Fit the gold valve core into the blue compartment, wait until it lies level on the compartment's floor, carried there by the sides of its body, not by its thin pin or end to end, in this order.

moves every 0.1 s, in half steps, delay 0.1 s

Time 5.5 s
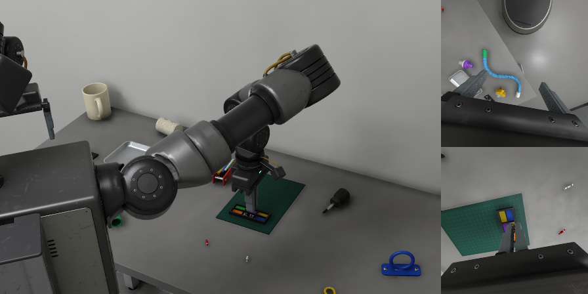C533 R500768583500600500452500412005e529658546 L375704572500600500403500475110e335608522

hold
hold
hold
R510510499
R520520499
R519526497
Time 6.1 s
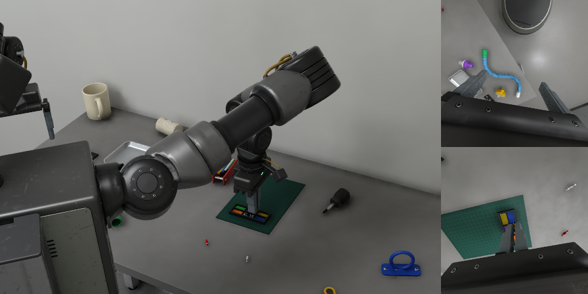C533 R502769583500600500451499413005e529659546 L374704572500600500403500475110e335608522

R512524498
R506518501
R500510500
R499504498
hold
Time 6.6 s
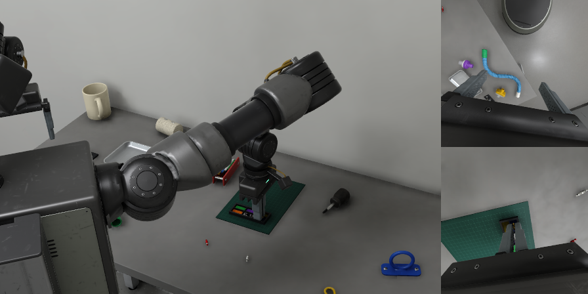C533 R504774583500600500451500413005e530662547 L374704572500600500403500475110e335608522

hold
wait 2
R500500500500500500515
R500500500500500500507
hold
hold
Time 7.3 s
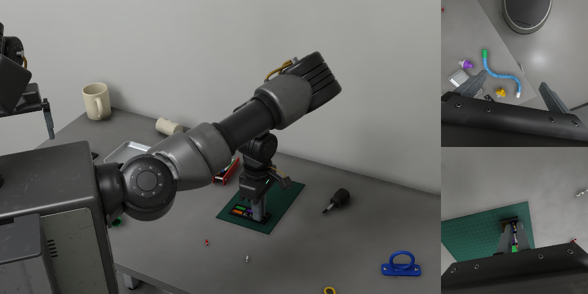C533 R504774583500600500451500413018e530662547 L374704572500600500403500475110e335608522

hold
hold
R500492500500500500519
R499482498
R499466498500500500535
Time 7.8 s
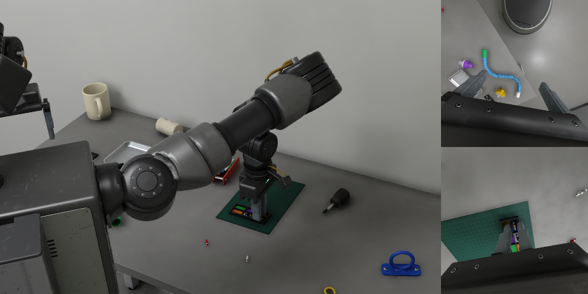C533 R504773583499600500451500413022e530662546 L375704572500600500403500475110e335608522

R500444500
R498426501e511478473
R497416500e511468467
R500422500e505470475
R502438499
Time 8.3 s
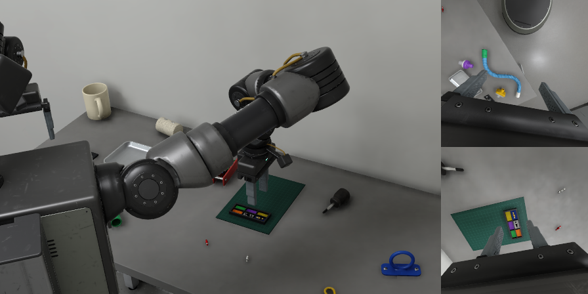C533 R504756583499600500451500413050e533656540 L375704572500600500403500475110e335608522

R500460500
R500484500
R500496500
hold
hold
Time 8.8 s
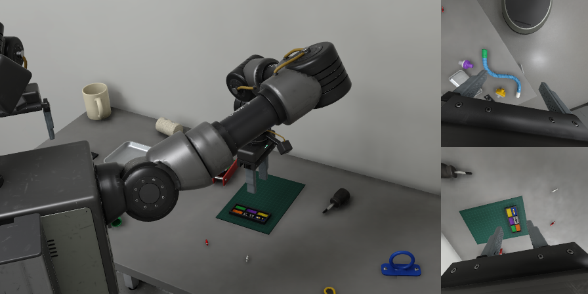C533 R504749583500600500451500413050e533652537 L375704572500600500403500475110e335608522

hold
hold
hold
hold
hold
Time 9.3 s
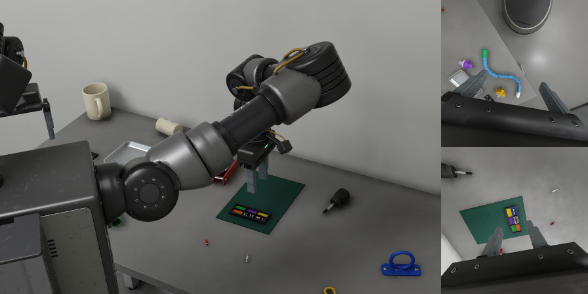C533 R504749583500600500451500413050e533652537 L375704572500600500403500475110e335608522

hold
hold
hold
hold
hold
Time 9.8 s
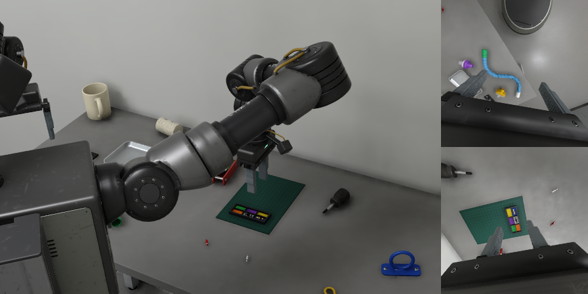C533 R504749583500600500451500413050e533652537 L375704572500600500403500475110e335608522

hold
hold
hold
hold
hold
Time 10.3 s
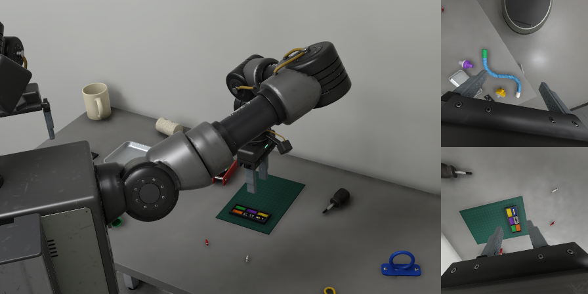C533 R504749583500600500451500413050e533652537 L375704572500600500403500475110e335608522

done
